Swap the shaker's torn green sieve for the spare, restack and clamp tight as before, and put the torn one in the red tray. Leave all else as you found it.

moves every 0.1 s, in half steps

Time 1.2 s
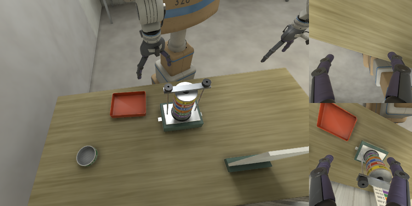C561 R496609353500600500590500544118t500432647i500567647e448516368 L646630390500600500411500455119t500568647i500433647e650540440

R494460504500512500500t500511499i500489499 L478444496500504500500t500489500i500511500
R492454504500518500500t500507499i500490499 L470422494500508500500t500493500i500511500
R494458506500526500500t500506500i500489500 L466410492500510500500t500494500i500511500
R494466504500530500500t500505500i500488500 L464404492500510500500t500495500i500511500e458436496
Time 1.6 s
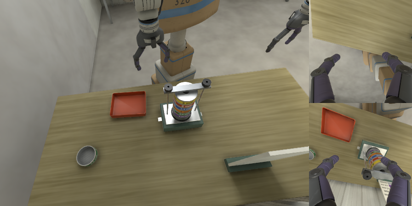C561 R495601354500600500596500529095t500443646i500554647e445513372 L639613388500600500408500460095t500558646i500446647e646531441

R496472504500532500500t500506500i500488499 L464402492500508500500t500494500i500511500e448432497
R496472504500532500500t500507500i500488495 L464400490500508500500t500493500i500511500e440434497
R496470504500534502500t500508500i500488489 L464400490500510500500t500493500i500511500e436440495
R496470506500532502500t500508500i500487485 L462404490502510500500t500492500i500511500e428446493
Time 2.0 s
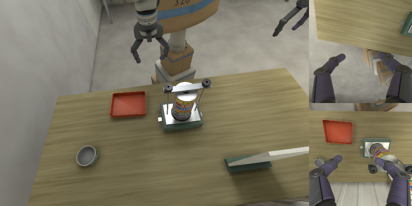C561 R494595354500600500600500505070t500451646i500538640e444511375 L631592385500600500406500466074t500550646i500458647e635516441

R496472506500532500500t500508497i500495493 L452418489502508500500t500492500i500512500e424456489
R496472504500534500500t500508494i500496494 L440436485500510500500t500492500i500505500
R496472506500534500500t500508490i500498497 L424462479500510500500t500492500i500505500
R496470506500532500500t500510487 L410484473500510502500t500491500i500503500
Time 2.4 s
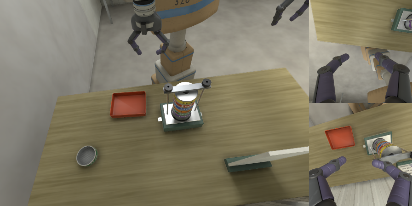C561 R493590355500600500598500482055t500460640i500532632e443509377 L619580381501600500404501473058t500541646i500466647e619508438

R498472504500532500500t500510494i500497499 L410494473500508502500t500498499i500506499
R498472506500530500500t500510500i500486495 L418496477500508500500t500487497i500522494
R498476506500526500500t500498502i500501500 L438496485500506500500t500496499i500505499
R498484506500518500500t500498496i500503501 L460496492498504502500t500485498i500515496
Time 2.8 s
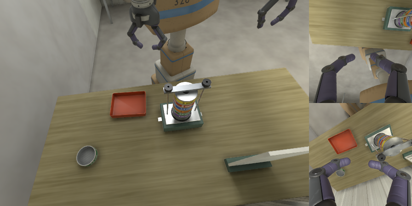C561 R492584355501600500591500459040t500469635i500525629e442507380 L600580375501600500402501478034t500530645i500479644e606510433

R502490504t500498496 L482498498t500501502i500489503
Lt500502501
Rt500501498
hold
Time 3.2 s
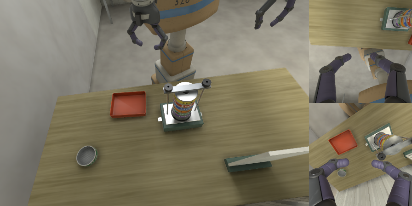C561 R492584355500600500591500458045t500469631i500531631e442507380 L599580374500600500402500479044t500531646i500471647e605510432

Rt500500499
hold
R500496506 L502496506
R500494508 L502496508
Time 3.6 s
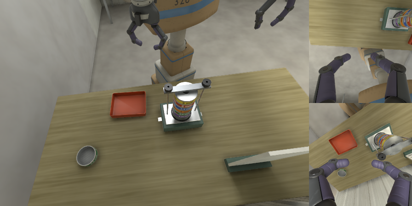C561 R492583355500600500591500458045t500469630i500531631e442507380 L599579374500600500402500479045t500531646i500470647e605510433

hold
hold
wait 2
R500496502500502500500 L502498506
R496494500498504498500
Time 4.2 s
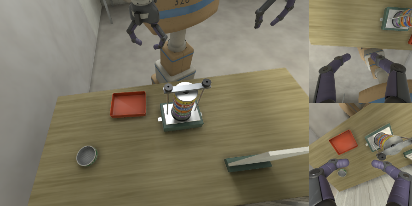C561 R492583356500600500590500457045t500469630i500531631e442507381 L599579375500600500402500479045t500531646i500470647e606510433

R490490496498508494500
R484488492498510490500e472508512
R478488490498512488500e466508518
R474486488498514484500e460514522 L500498504
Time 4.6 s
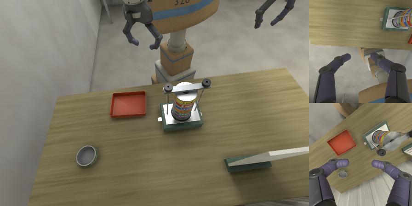C561 R488581353507600499587493451045t500469630i500531631e436508383 L599579375500600500402500479045t500531646i500470647e606510433

R472486486498516480500e454520525
R472486486498518478500e448526527
R472488488500518474500e444534527
R476492488502516470500e444544527
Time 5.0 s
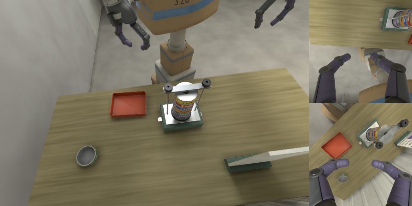C561 R482579350525597496577478440045t500469630i500531631e423515390 L599579375500600500402500479045t500531646i500470647e606510433

R482498488502514468500e446554523
R488502490502512464500e448564519
R498504492504508462500e452572511
R512508492504504460500e460578502
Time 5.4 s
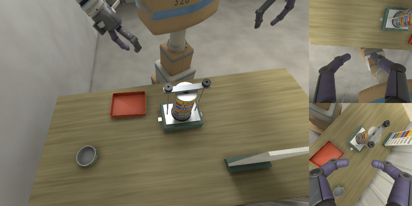C561 R480579346550586496563460433045t500469630i500531631e411529394 L599579375500600500402500479045t500531646i500470647e606510433

R526510494504498462500e472580490
R542508496504492460500
R556506497506488462500e496580466
R568502501506484464500e510576456
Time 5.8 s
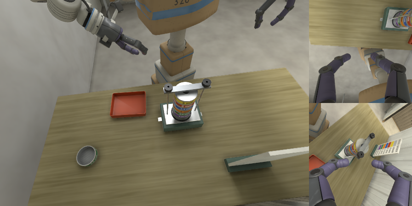C561 R489581345573568502552446434045t500469630i500531631e407547390 L599579375500600500402500479045t500531646i500470647e606510433

R578502505506478468500
R586500511506474474500e535558438
R590498517506472478500e543542434
R590492523504470484500e551522431
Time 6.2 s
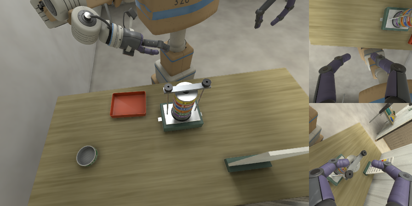C561 R507581347584551520552438441045t500469630i500531631e414559377 L599579375500600500402500479045t500531646i500470647e606510433

R586492527502470492500e559506433
R580490529496470498500e563490437
R574492529492472502500e563476445
R566494529490474506500e563464453
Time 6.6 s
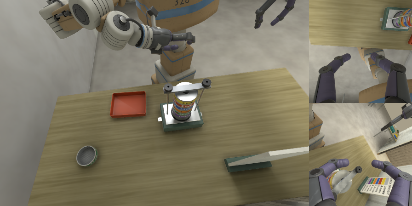C561 R525580352578549538562436455045t500469630i500531631e428558364 L599579375500600500402500479045t500531646i500470647e606510433

R554494525490476510500e562452461
R542496522488480512500e558450471
R534498516486484514500e550446479
R526498512484488514500e546446487
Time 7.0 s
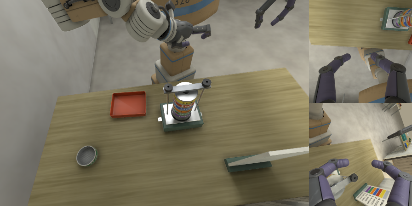C561 R534580356568558545572438470045t500469630i500531631e440547357 L599579375500600500402500479045t500531646i500470647e606510433

R520498508484490514500e540448494
R514498504486492512500e536454498
R508498500488494510500e528464500
R506498500490496508500e522470502
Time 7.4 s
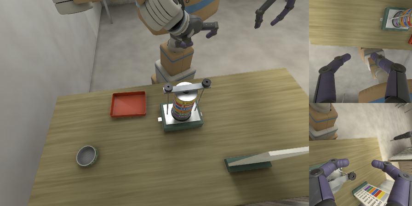C561 R538581357558570542581443483045t500469630i500531631e446537357 L599579375500600500402500479045t500531646i500470647e606510433

R504498500492498508500
hold
hold
hold
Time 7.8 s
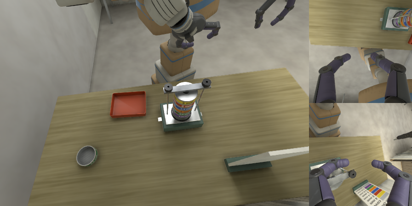C561 R538581356555573540583446485045t500469630i500531631e449534357 L599579375500600500402500479045t500531646i500470647e606510433

R506498504496500504500
R512498504492498508500
R522498506488494512500
R530496506484492516500
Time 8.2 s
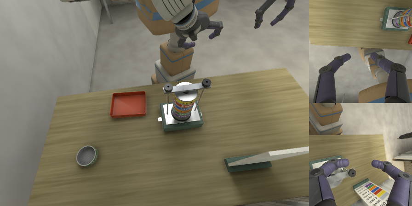C561 R539581356552577538585448488045t500469630i500531631e454531357 L599579375500600500402500479045t500531646i500470647e606510433

R536498506480492520500
R538498506478492522500
R540498506478492524500
R540500506478492524500
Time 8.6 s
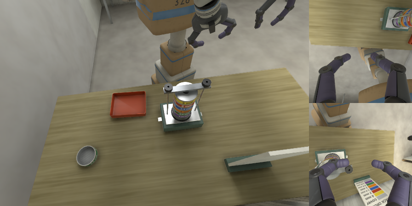C561 R548582356534590528593464502045t500469630i500531631e471521359 L599579375500600500402500479045t500531646i500470647e606510433

R540500506478492522500
R540500506478492522500
R540500506476490524500
R540500508476490524500
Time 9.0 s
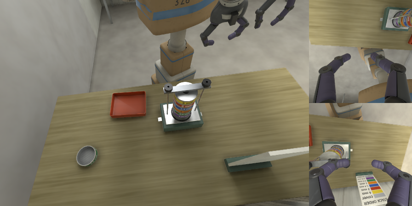C561 R556582356516598514597482513045t500469630i500531631e492513368 L599579375500600500402500479045t500531646i500470647e605510433

R536500508480492520500
R530500506482494518500
R522500504486494514500
R514498504490496508500
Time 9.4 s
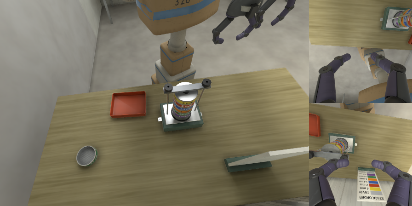C561 R562583357503600503598497520045t500469630i500531631e510512381 L599579375500600500402500479045t500531646i500470647e605510433

hold
hold
hold
hold
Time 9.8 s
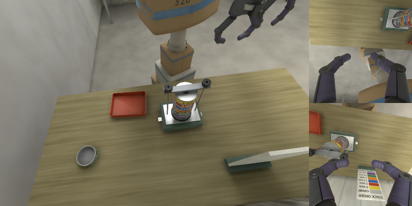C561 R564583356500600500598500521045t500469630i500531631e512512382 L599579375500600500402500479045t500531646i500470647e605510433

hold
hold
R498500504
R496502504
hold
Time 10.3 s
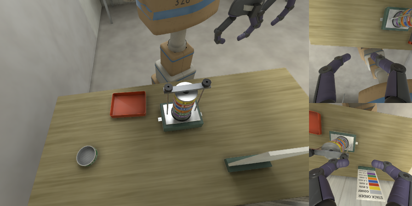C561 R564583357500600500598500521045t500469630i500531631e512512382 L599579375500600500402500479045t500531646i500470647e605510433

R496498502
hold
hold
R498502504 L498502504
R498514504e510522498 L498514504e494512500
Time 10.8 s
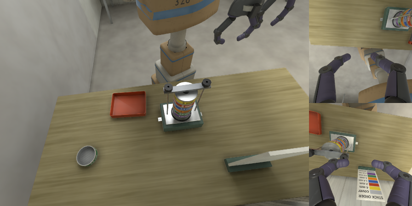C561 R563584357500600500598500521045t500469630i500531631e512512382 L599580375500600500402500479045t500531646i500470647e606510433

R498530502e512544496 L498530504e492524504
R498544502e514560492 L500544504e494536506
R498550504e512564488 L500550504500500500500e500540502
R498552504e508562488 L500550504e500542500
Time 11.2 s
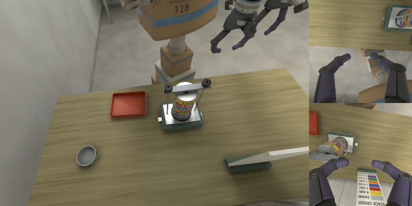C561 R564594356500600500598500521045t500469630i500531631e513523379 L599590375500600500402500479045t500531646i500470647e605516435

R496548502e506554492 L498546502e500542500
R496546504e506552496 L498546504e500542500
R496542504e506546500 L500542504e498540500
R498538504e506544502 L500538502e496540500
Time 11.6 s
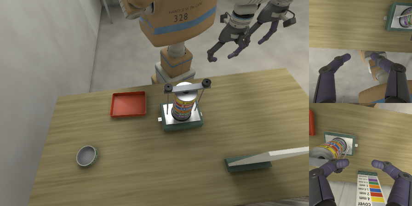C561 R563604356500600500598500521045t500469630i500531631e513534378 L599601375500600500402500479045t500531646i500470647e606525436

R498530504e508540506 L498530502e492538502
R498518504e508528508 L498516504e490524504
hold
hold
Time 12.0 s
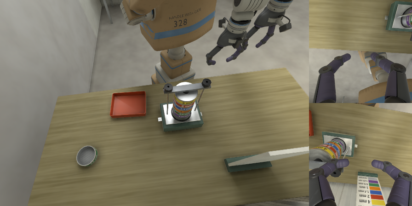C561 R563608357500600500598500521045t500469630i500531631e513539379 L599604375500600500402500479045t500531646i500470647e604529437

hold
hold
hold
B501496497
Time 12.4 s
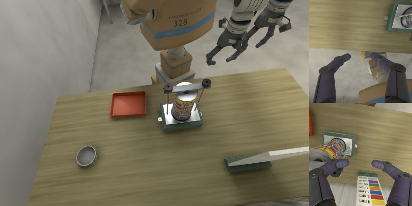C561 R563608356500600500598500521045t500469630i500531631e513539379 L599604375500600500402500479045t500531646i500470647e604529437

R496498504 B503485488
B507471476
B509458466
B511449459
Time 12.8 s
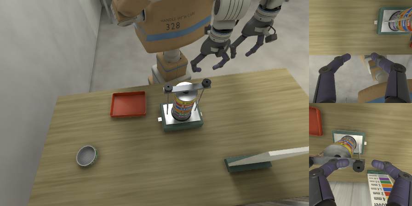C561 R543608345500600500599500513045t500469630i500531631e497539372 L581604360500600500401500487045t500531646i500470647e593530424

B511447457
B511449459
B509456465
B507468474
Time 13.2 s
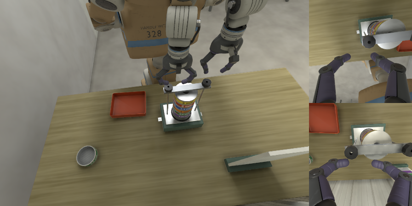C561 R516608332501600500600499502045t500469630i500531631e471539364 L554604344500600500400500498045t500531646i500470647e572529404

B504482485
hold
R508498506500500502500
hold
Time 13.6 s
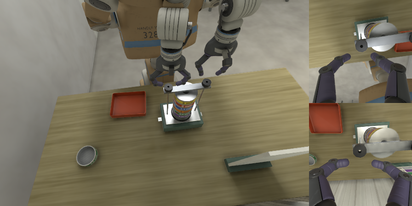C561 R511608331500600500600500500045t500469630i500531631e466539363 L549604341500600500400500500045t500531646i500470647e568529400

L494498500
hold
hold
hold
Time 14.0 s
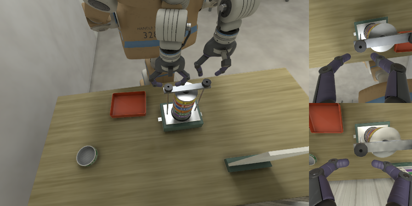C561 R509608330500600500600500500045t500469630i500531631e465539362 L548604340500600500400500500045t500531646i500470647e567529400

R500498504500502500500 L502498504500502500500
R498504508500510500500 L500504500500510500500
R498510512500518500500e492500494 L498510496500518500500
R498514514500528500500e488498494 L498514494500528500500
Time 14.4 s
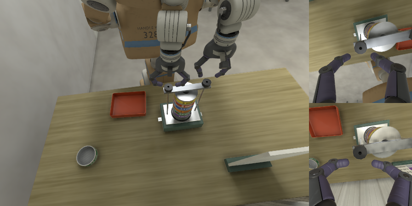C561 R510610331500600500599500490045t500469630i500531631e464539362 L548606340500600500401500510045t500531646i500470647e567530399

R500516516500532500500e488502494 L498516494498534500500
R500518516500534500500e490506490 L500518496498534500500e500516484
R498518514500534500500e492506490 L500518498500534500500e502518482
R498520508500534500500e494506492 L500518500500534500500e502516484
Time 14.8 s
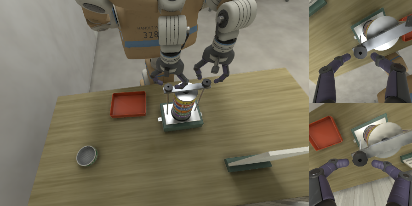C561 R510614334500600500594500465045t500469630i500531631e461539360 L548610338500600500407500536045t500531646i500470647e567532397

R498522504500536500500e496508492 L500520500500534500500
R498520504500534500500e498506494 L500520502500532500500
R500516504500534500500e500504496 L500514504498534500500
R500508504500562500500e500504498 L500508504500562500500
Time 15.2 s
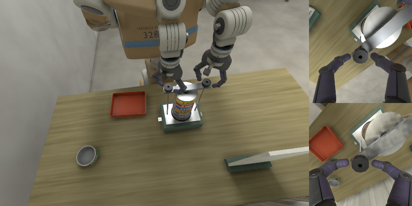C561 R510618334500600500579501439045t500469630i500531631e461540359 L549614338500600500421500561045t500531646i500470647e568533396

R500500504500584500500e502508496 L500500502500584500500
R498498502498560500500 L498498504500560500500
hold
R500498502500504500500
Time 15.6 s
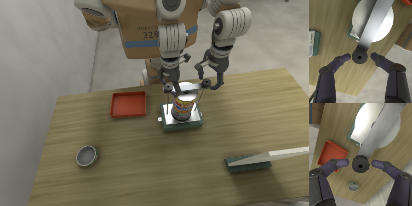C561 R510619334500600500553500415045t500469630i500531631e460541358 L548614338500600500447500585045t500531646i500470647e566532397

L500496502500500500500
hold
L500498502
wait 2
R498496502 L498498502
hold
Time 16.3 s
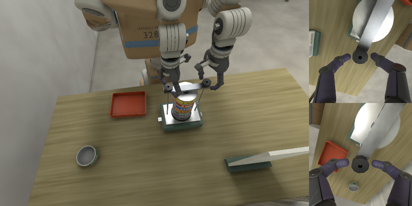C561 R510619334500600500553500415045t500469630i500531631e461541358 L548614338500600500447500585045t500531646i500470647e566532397

L498498502
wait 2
Rt500504500i500495500 L500498502t500494500i500506500
R498498502t500510500i500489500 Lt500488500i500511500
Rt500507500i500489500 Lt500494499i500511498
